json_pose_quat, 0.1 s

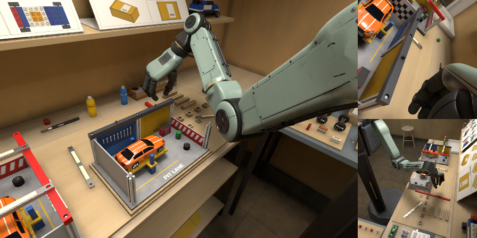R 354 -526 932, 5 -29 -96, 87 48 -10, 27, tips 20 33 149, 31 79 150, 8 79 150, -14 49 79. Base. Camera 326 148 1292, -6 -82 -57, -100 2 8
{"arm": {"position": [0.354, -0.526, 0.932], "rotation": [0.097, 0.495, 0.856, -0.113], "gripper": 0.027, "thumb": [0.020, 0.033, 0.149], "index": [0.031, 0.079, 0.150], "middle": [0.008, 0.079, 0.150], "ring": [-0.014, 0.049, 0.079]}, "base": [0.000, 0.000, 0.000]}

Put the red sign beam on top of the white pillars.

{"arm": {"position": [0.347, -0.544, 0.919], "rotation": [0.091, 0.434, 0.891, -0.098], "index": [0.031, 0.078, 0.150]}}
